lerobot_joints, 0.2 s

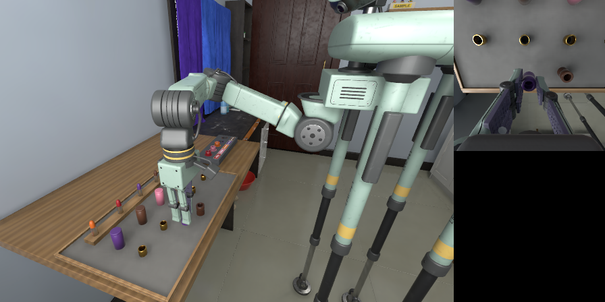R joints 9 108 -83 112 -70 90 -74, 516 336 74, 0 0 -100, -4 -100 0, 21. Torso joints 556. Base. Camera 313 681 419, 25 -87 -43, -96 -29 1
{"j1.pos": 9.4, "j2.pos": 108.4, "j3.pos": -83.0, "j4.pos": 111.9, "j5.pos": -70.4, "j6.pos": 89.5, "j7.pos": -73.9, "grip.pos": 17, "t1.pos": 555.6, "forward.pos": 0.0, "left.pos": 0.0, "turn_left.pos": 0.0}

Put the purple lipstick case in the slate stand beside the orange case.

{"j1.pos": 16.0, "j2.pos": 109.0, "j3.pos": -79.3, "j4.pos": 115.5, "j5.pos": -68.3, "j6.pos": 91.3, "j7.pos": -76.0, "grip.pos": 13, "t1.pos": 555.5, "forward.pos": -0.1, "left.pos": -0.1, "turn_left.pos": 0.0}
